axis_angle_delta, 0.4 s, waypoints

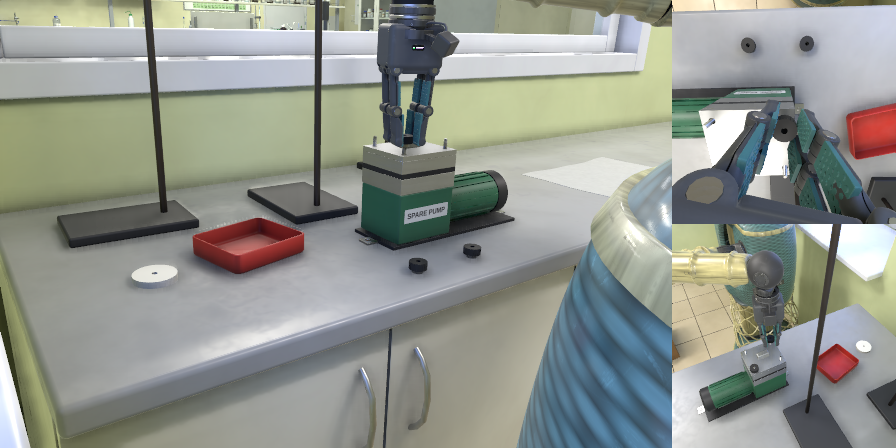R 665 -261 179, 1 0 -100, 32 95 0, 21. Camera 33 302 320, 77 -54 -32, -57 -82 2

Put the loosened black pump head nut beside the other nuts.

position: -2.2 -0.3 2.7; rotation: 0.02 -0.01 -1.00 30.7; gripper: 0.0
